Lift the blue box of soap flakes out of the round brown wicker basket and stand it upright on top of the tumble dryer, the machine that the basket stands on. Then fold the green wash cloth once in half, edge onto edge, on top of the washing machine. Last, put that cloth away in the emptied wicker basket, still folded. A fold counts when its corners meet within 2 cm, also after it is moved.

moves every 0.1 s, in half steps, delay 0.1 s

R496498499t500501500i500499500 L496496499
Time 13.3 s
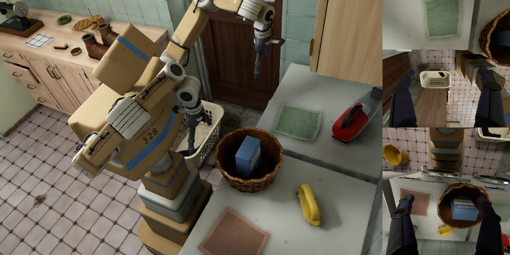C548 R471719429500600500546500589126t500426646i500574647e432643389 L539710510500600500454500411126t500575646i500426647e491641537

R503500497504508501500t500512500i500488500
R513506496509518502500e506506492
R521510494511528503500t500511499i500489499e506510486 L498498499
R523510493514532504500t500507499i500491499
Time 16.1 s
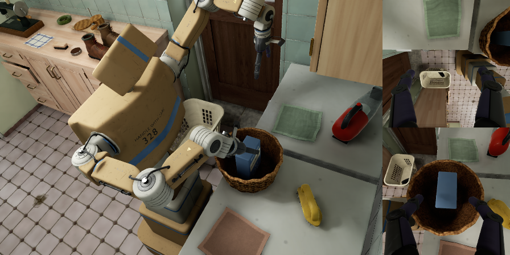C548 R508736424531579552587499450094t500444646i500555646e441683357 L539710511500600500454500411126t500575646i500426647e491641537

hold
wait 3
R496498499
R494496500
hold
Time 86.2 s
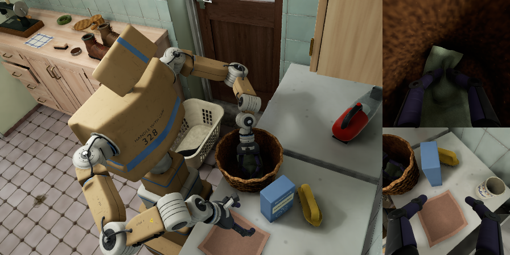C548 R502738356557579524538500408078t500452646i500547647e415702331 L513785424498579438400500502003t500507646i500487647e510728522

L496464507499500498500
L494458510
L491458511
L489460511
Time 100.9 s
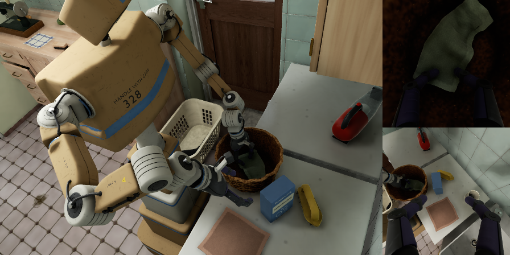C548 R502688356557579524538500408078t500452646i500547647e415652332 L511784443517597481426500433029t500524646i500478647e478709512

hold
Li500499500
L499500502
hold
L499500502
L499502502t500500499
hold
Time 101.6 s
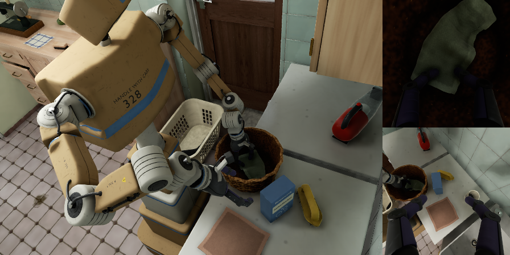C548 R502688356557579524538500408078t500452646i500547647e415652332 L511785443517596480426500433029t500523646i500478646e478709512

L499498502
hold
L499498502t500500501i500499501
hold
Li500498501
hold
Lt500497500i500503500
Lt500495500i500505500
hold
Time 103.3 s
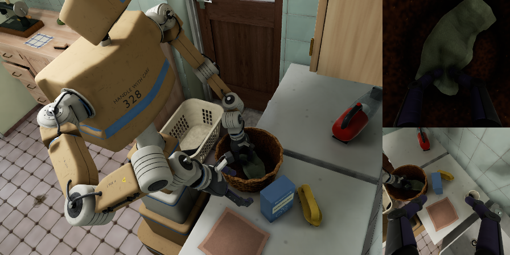C548 R502688356557579524538500408078t500452646i500547647e415652332 L511785443518596480426500433009t500512646i500486647e478709512

Lt500494500i500507500
Lt500494499i500508499
Lt500495498i500508497
Lt500486493i500521490
Lt500478488i500532482
Lt500476487i500535479
hold
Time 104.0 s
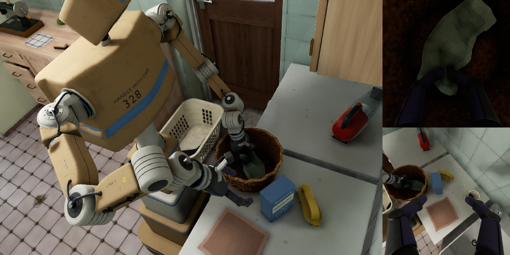C548 R502688356557579524538500408078t500452646i500547647e415652332 L511785443518596480426500433001t500507646i500489648e478709512

Lt500477487
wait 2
L501486502500504500500
L501470498500508500500
L503458495499512498500
L504452493498516499500
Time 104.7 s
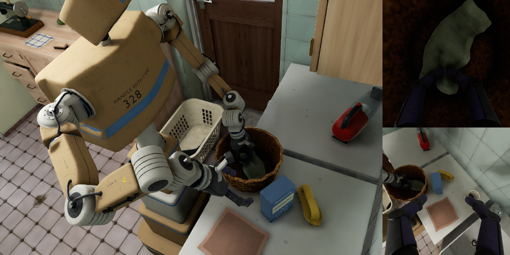C548 R502688356557579524538500408078t500452646i500547647e415652332 L512781442517596480424500436001t500507646i500490648e478708512

L504452491498522499500
L503454489495528497500
L501460489495530497500
L501462489493530498500
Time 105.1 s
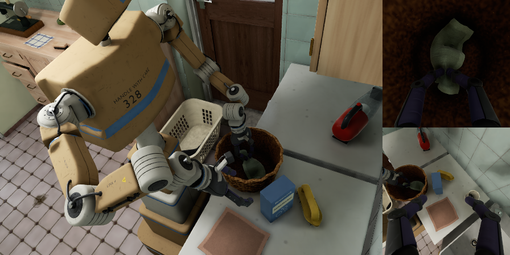C548 R502688356557579524538500408078t500452646i500547647e415652332 L512772439515595474414500449001t500507646i500490648e479708511

L499466490493530498500
L500472494495526497500
L499482496498516499500
hold
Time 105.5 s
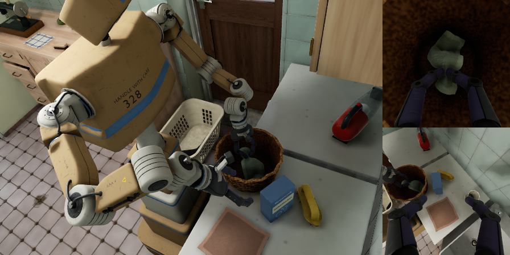C548 R502688356557579524538500408078t500452646i500547647e415652332 L513766437512594468406501467001t500507646i500490647e482706511

hold
hold
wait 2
L499482498498508501500e515488494
L500466492498514499500e521484486
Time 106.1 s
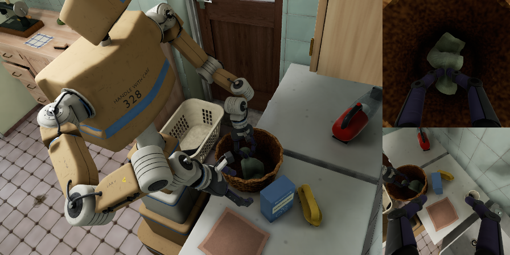C548 R502688356557579524538500408078t500452646i500547647e415652332 L512766437511594468405500468001t500507646i500490647e482706510

L500452485496520499500e525478478
L499442482494526500500e530474475
L500434477494530500500e555452482
L498430478494530500500e575432493
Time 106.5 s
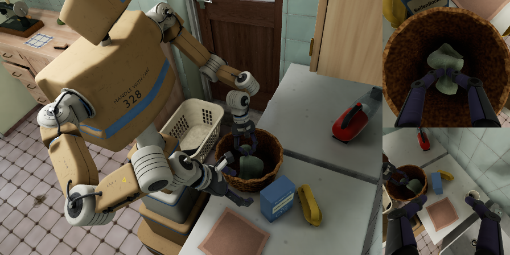C548 R502688356557579524538500408078t500452646i500547647e415652332 L513755433506593463401500484001t500507646i500490647e487702507

L499428482494530502500e577422499
L499428482494530502500e565424496
L499426482492528502500e554428491
L497426482492524502500e542434492
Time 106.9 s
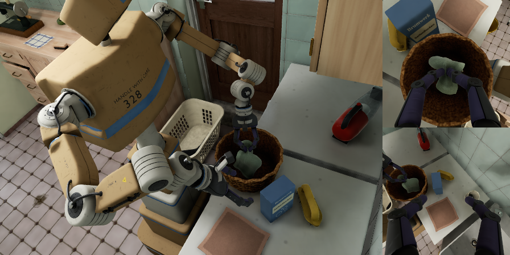C548 R502688356557579524538500408078t500452646i500547647e415652332 L512741428498591458400500505000t500508646i500490647e501688507

L495426481490518503500e533440493
L497426480490516503500e529442492
L497428482490516503500e527442492
L497426482490516503500e526436495
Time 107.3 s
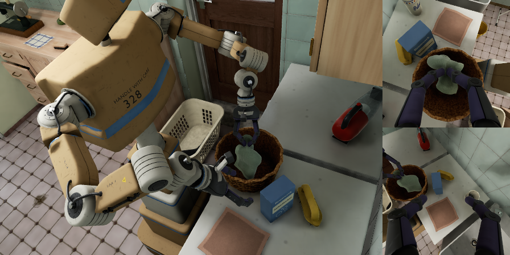C548 R502688356557579524538500408078t500452646i500547647e415652332 L512726423491588454402500518000t500508647i500491647e508676506

L496432485490514503500e520442497
L496438487492512502500e515448496
L495452491494510502500e511458495
L496462493494508502500e509464495
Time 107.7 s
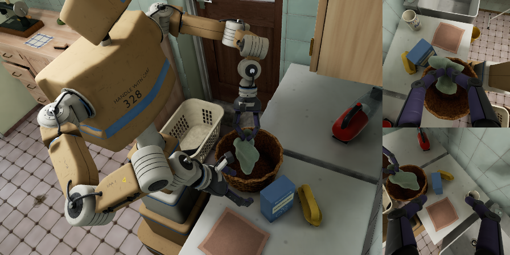C548 R502688356557579524538500408078t500452646i500547647e415652332 L511713419486585450404500527000t500508647i500491647e512664505

L497478497e505478495
L499490502
hold
hold
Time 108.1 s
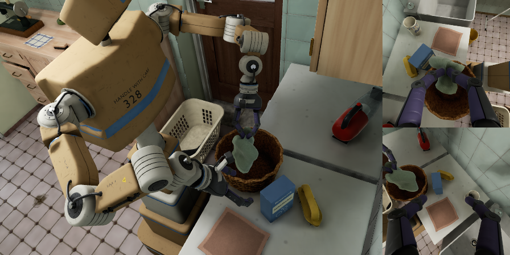C548 R502688356557579524538500408078t500452646i500547647e415652332 L511709418484584448405500530000t500508647i500491647e514660506

hold
hold
hold
hold
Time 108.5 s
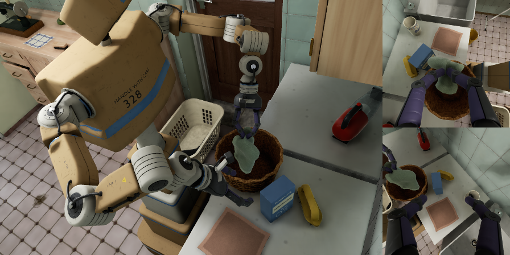C548 R502688356557579524538500408078t500452646i500547647e415652332 L511710419484584448405500530000t500508647i500491647e514660506

hold
hold
L497498503
hold
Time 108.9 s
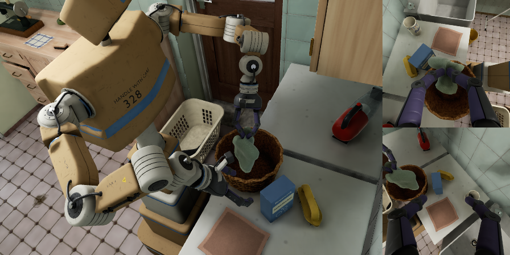C548 R502688356557579524538500408078t500452646i500547647e415652332 L511710419484584448405500530000t500508647i500491647e514660506

hold
hold
hold
hold
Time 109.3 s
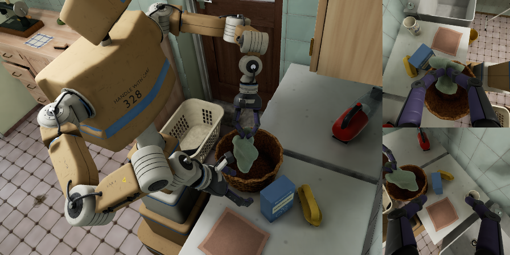C548 R502688356557579524538500408078t500452646i500547647e415652332 L511710419484584448405500530000t500508647i500491647e514660506

hold
hold
L492496492498498501500e500494494
L484496480496494501500e500492492
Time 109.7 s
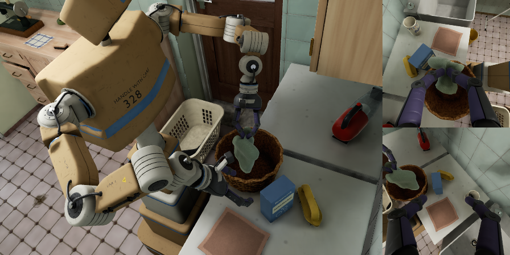C548 R502688356557579524538500408078t500452646i500547647e415652332 L511710418484584448404500530000t500508647i500491647e514660506

L478494467494490502500e497496482
L474494458492486500500
L471498454492482500500
L472500452492480500500
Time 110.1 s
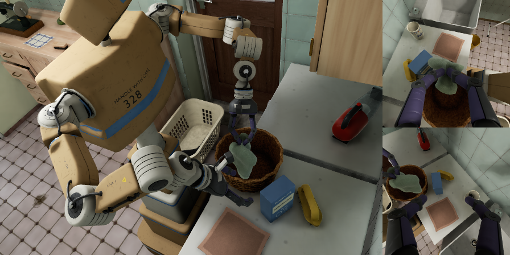C548 R502688356557579524538500408078t500452646i500547647e415652332 L507709410488581443402500522000t500508647i500491647e513660503

L474504453492480500500e482528466
L477506461494480502500e473546462
L481506470494482502500e469552463
L486504479496486499500e473542472
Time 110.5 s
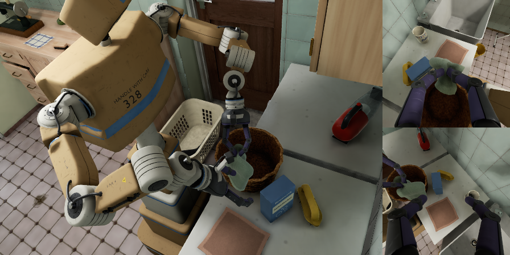C548 R502688356557579524538500408078t500452646i500547647e415652332 L502710400495579439400499507000t500508646i500490647e509666496

L493502491498492499500e485522483
hold
hold
hold
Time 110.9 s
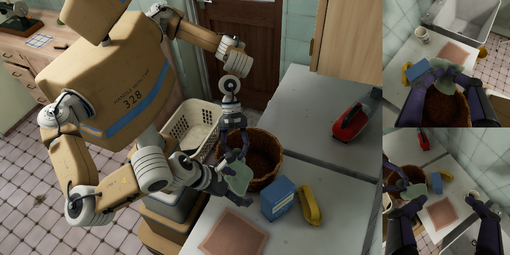C548 R502688356557579524538500408078t500452646i500547647e415652332 L501711398498578438400500502000t500507646i500490647e506672492

hold
L499496502
hold
hold
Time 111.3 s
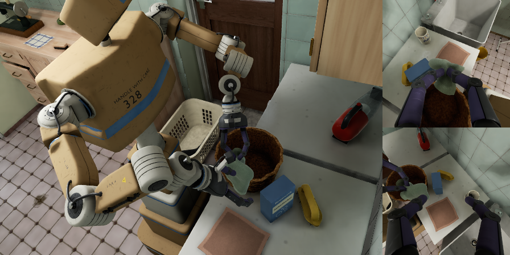C548 R502688356557579524538500408078t500452646i500547647e415652332 L501711398498578437400500502000t500507646i500490647e506672492

hold
hold
hold
hold
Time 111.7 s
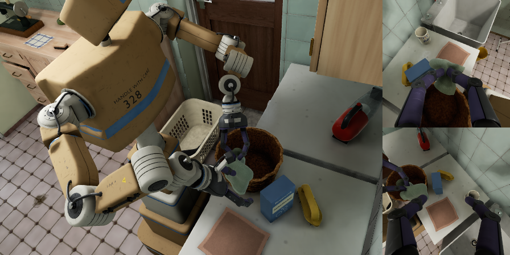C548 R502688356557579524538500408078t500452646i500547647e415652332 L501711398498578437400500503000t500507646i500490647e506672492

hold
hold
hold
hold
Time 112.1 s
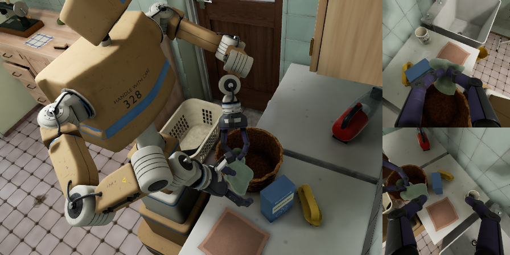C548 R502688356557579524538500408078t500452646i500547647e415652332 L501711398498578437400500503000t500507646i500490647e506672492

hold
hold
hold
hold
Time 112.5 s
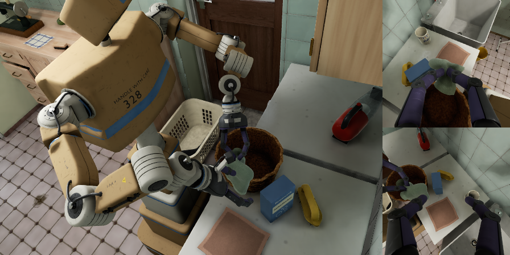C548 R502688356557579524538500408078t500452646i500547647e415652332 L501711398498578437400500503000t500507646i500490647e506672492

hold
hold
L499510502502506499500
L501524502502514499500
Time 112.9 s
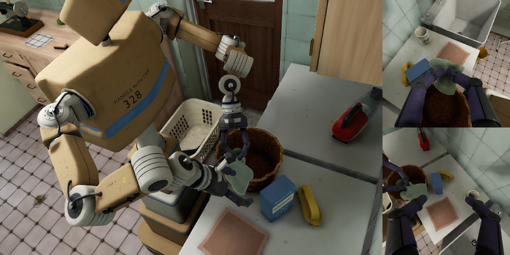C548 R502688356557579524538500408078t500452646i500547647e415652332 L501711398498578438400500503000t500507646i500490647e506672492

L503536503504522499500
L505546505506526498500
L508552512508526500500
L510556522510522499500
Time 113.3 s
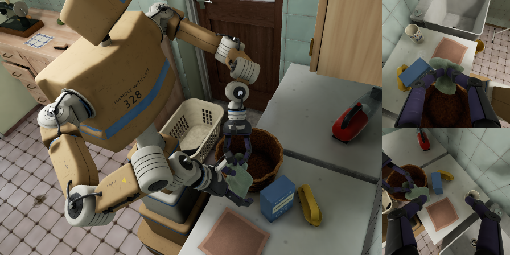C548 R502688356557579524538500408078t500452646i500547647e415652332 L502721398489581442402500519000t500508647i500491647e505672491

L514552535510514497500
L514548544510508497500
L516546550510504497500
L518544549512502497500
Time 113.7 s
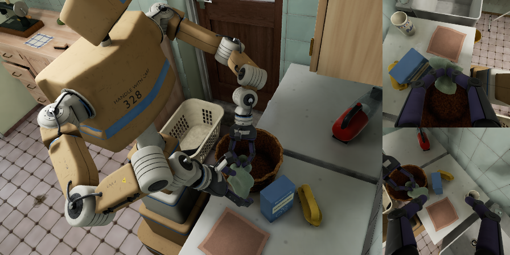C548 R502688356557579524538500408078t500452646i500547647e415652332 L505732405485585449404500528000t500508647i500491647e505674492

L518544549512502497500
L517544545511502495500
L515546546511500495500
L512546544512498497500
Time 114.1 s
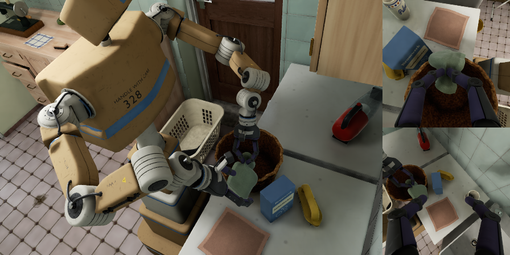C548 R502688356557579524538500408078t500452646i500547647e415652332 L509742414487589456404500529000t500508647i500491647e505676496

L513548546512498497500
L514548544513496496500
L514548542513496496500
L514548542512496497500
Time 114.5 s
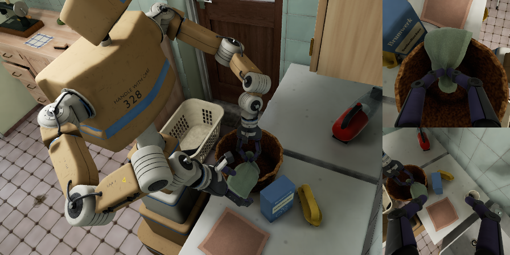C548 R502688356557579524538500408078t500452646i500547647e415652332 L513753423489593464404499527000t500508646i500491647e505679499

L514548542512496497500
L512550544513494496500
L512548542511494495500
L512548542511494495500
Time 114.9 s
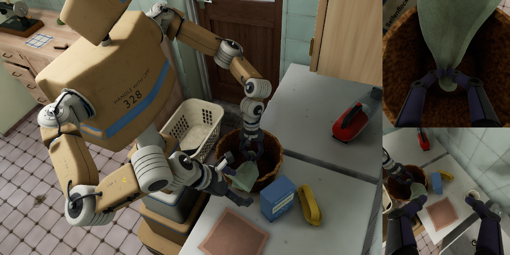C548 R502688356557579524538500408078t500452646i500547647e415652332 L516764432492596472403499524000t500508646i500491647e503682500

L513550540512496497500
L511550539512496497500
L509544531510496497500
L507538523508498498500
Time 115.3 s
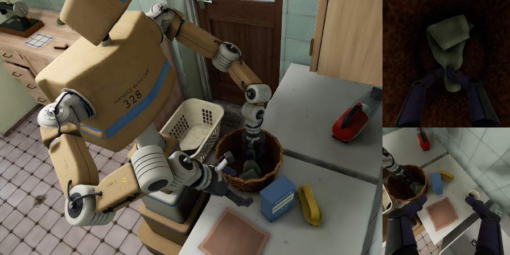C548 R502688356557579524538500408078t500452646i500547647e415652332 L519775440495598480402500521000t500508646i500491647e501685499

L503532518506500498500
L502524514
L498512509
hold
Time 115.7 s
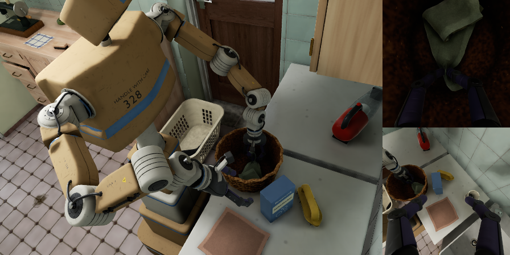C548 R502688356557579524538500408078t500452646i500547647e415652332 L521782442496598483402499520000t500508646i500491647e499686496

hold
hold
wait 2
L497494505
hold
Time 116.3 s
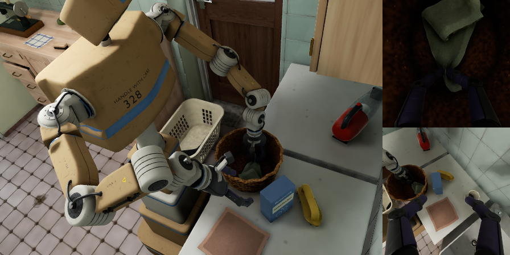C548 R502688356557579524538500408078t500452646i500547647e415652332 L520782442496598483402500520000t500508646i500491647e499686496

hold
hold
L496480501
L497464497496502499500e516484514
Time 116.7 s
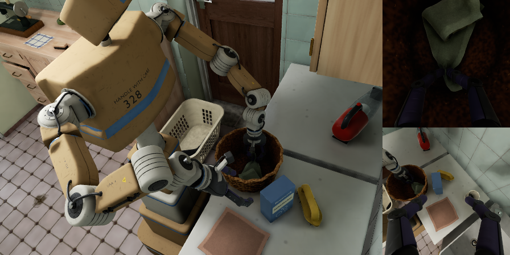C548 R502688356557579524538500408078t500452646i500547647e415652332 L520782443496598483402500520000t500508646i500491647e499686496

L497448497492502500500
L497440497490502503500
L498430494488504503500
L498420494487504504500
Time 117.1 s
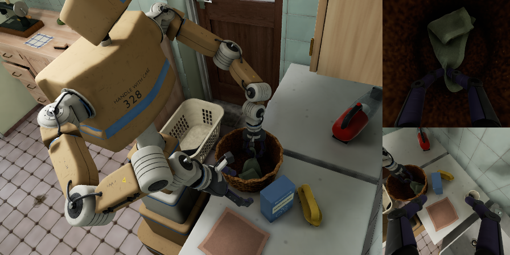C548 R502688356557579524538500408078t500452646i500547647e415652332 L520773441496598479402500521000t500508646i500491647e503683502

L499412496485502504500
L501408496485502504500
L501406496485502504500
L501406498485500506500e522460527
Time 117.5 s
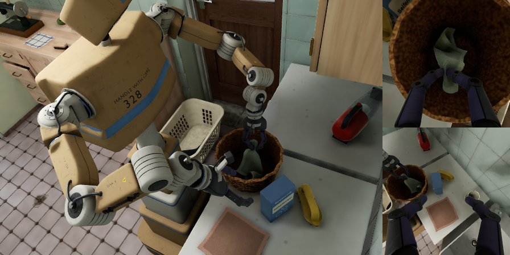C548 R502688356557579524538500408078t500452646i500547647e415652332 L521755439493595469403501523000t500508646i500491647e507679511

L504408499485500506500e523454529
L504408501485500504500e521452529
L507408504483496505500e518454534
L511408509483494505500e513460538
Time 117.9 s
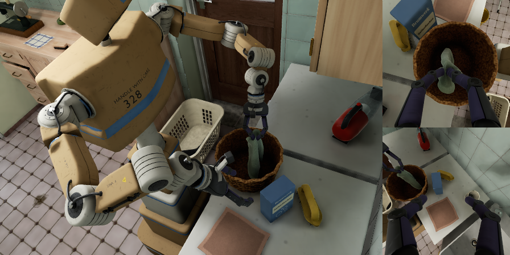C548 R502688356557579524538500408078t500452646i500547647e415652332 L522736438491590458403500523000t500508646i500491647e512671518

L515410515482492503500
L518412518482490503500e506466544
L520414519482488503500e505462546
L523414523480486503500e501468548
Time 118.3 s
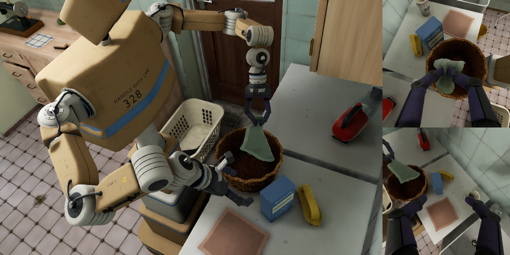C548 R502688356557579524538500408078t500452646i500547647e415652332 L525717441492584447401501516000t500508646i500491647e514663528

L529420529480482503500e495478549
L537430537482478501500
L548450547485472500500
L557470557489468499500
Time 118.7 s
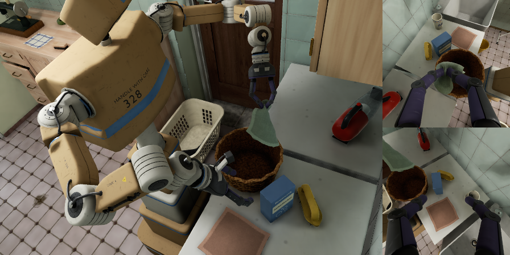C548 R502688356557579524538500408078t500452646i500547647e415652332 L532701446498576435400501504000t500507646i500490647e513658540

L562486559491466498500
L565494561491464498500
L562498559491464498500
L562500559493464498500
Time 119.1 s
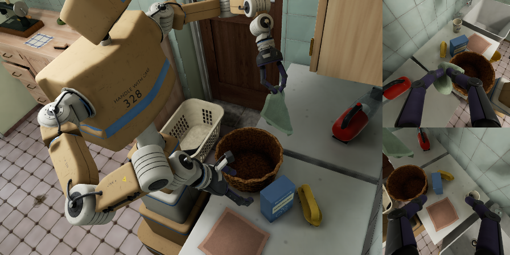C548 R502688356557579524538500408078t500452646i500547647e415652332 L546697458515571432402501479000t500507646i500490647e508658551

L559504556496464499500
L558510552498464499500
L559518546500464500500e494518502
L557524540502464501500e500534485
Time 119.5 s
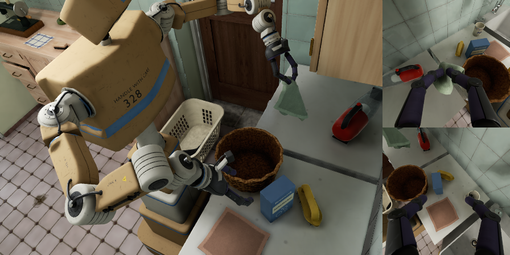C548 R502688357557579524538500408078t500452646i500547647e415652332 L560699470533569435411500455000t500507646i500490647e504659558

L554532537505464503500e505540474
L551536533505464505500e506540469
L550536532505462505500e507536465
L550538530505462505500e508532462
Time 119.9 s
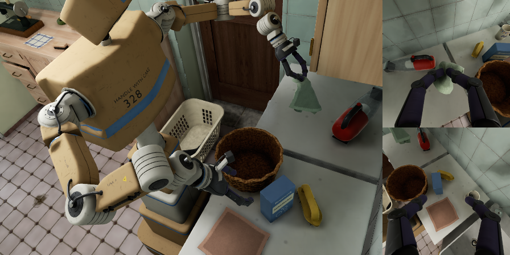C548 R502688357557579524538500408078t500452646i500547647e415652332 L572705478546571447425499434000t500507646i500490647e504665555

L545540529507464504500e509530458
L539542522507466504500e510526456
L532544516506466507500e509526452
L523542508506470507500e509522452
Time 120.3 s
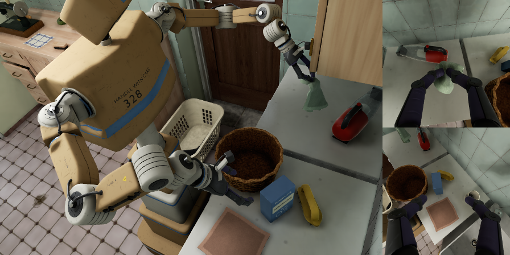C548 R502688357557579524538500408078t500452646i500547647e415652332 L583715485555575463444500417000t500507646i500490647e506671548

L513538503506474507500e508518454
L509534502506478507500e506518455
L504526501504482505500e504516462
L502520499504486505500e504510470
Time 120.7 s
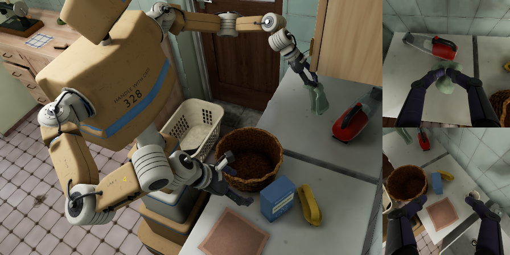C548 R502688356557579524538500408078t500452646i500547647e415652332 L588724487556579476461500408000t500507646i500490647e507676540

L500510500e504506478
hold
hold
hold
